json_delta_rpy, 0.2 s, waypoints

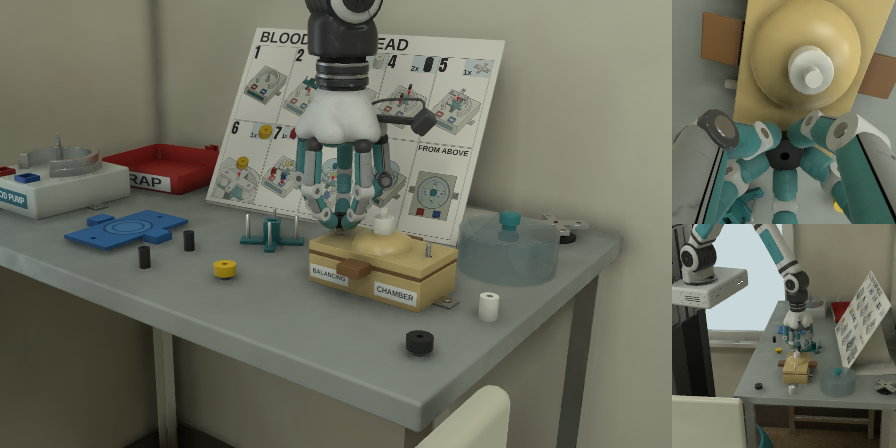R 541 -109 77, 1 0 -100, -90 43 -1, 19, tips 0 -17 146, 17 -5 146, 12 14 145, -10 15 145, -17 -6 146. Base. Camera 2 -778 337, 59 75 -30, 79 -62 2

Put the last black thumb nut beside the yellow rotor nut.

{"arm": {"position": {"x": -0.3, "y": -0.1, "z": 5.4}, "rotation": {"roll": 0.0, "pitch": 0.1, "yaw": -0.2}, "grip": 0.03, "thumb": {"thumb_x": 0.0, "thumb_y": 13.0, "thumb_z": -7.0}, "index": {"index_x": -22.5, "index_y": 3.0, "index_z": -12.5}, "middle": {"middle_x": -14.5, "middle_y": -14.5, "middle_z": -11.5}, "ring": {"ring_x": 12.5, "ring_y": -15.5, "ring_z": -11.5}, "little": {"little_x": 18.5, "little_y": 8.6, "little_z": -11.5}}, "base": {"forward": -0.1, "left": 0.2, "turn_left": 0.0}}
